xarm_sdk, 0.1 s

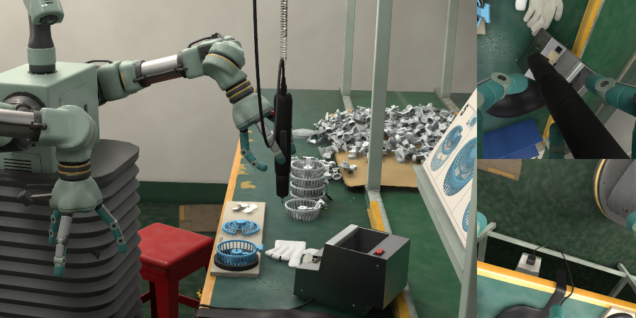R 295 -426 172, 0 0 -100, 0 100 0, 142, tips 0 -82 147, 71 41 147, -71 41 147. L 604 -62 274, 54 -9 -83, 55 79 28, 65, tips 0 41 146, 35 -20 146, -35 -20 147. Base. Camera 905 -1697 786, -22 93 -30, 97 23 1
right.set_servo_cartesian([295.1, -426.1, 172.0, 179.9, -0.1, 180.0])
right.set_gripper_position(850)
right.move_thumb(0.0, -81.8, 146.7)
right.move_index(70.7, 40.8, 146.7)
right.move_middle(-70.7, 40.8, 146.7)
left.set_servo_cartesian([603.8, -62.2, 274.0, 161.7, 28.4, 136.3])
left.set_gripper_position(390)
left.move_thumb(0.0, 40.6, 146.3)
left.move_index(35.1, -20.5, 146.4)
left.move_middle(-35.4, -19.9, 146.7)
base.move(0.0, 0.0, 0.0)

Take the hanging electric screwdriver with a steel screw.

right.set_servo_cartesian([295.0, -426.1, 172.1, 179.9, -0.1, 180.0])
left.set_servo_cartesian([604.3, -61.8, 274.4, 161.6, 28.6, 136.3])
left.set_gripper_position(393)
left.move_thumb(0.0, 40.3, 146.3)
left.move_index(35.7, -20.4, 146.4)
left.move_middle(-35.6, -20.5, 146.3)
